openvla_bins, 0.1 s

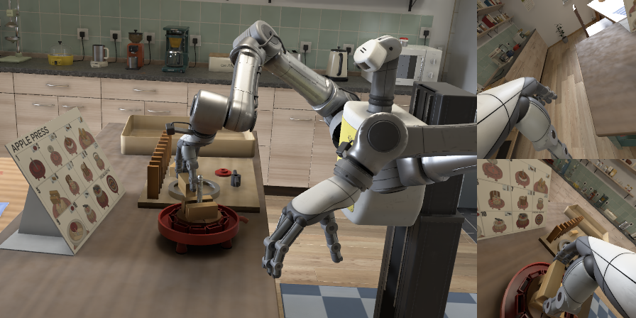R -129 51 1302, -6 95 31, -33 -31 89, 72, tips 11 7 134, 26 96 136, 7 96 135, -11 90 131. L 107 164 862, -6 95 31, 92 -7 38, 104, tips 9 10 133, 25 -112 135, 6 -113 135, -11 -113 131. Camera 625, 6 -95 -31

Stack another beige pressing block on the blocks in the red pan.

128 131 129 128 128 128 143 128 128 128 128 128 128 128 128 128 128 128 128 128 128 128 128 128 128 255 128 128 128 128 128 128 128 128 128 128 128 128
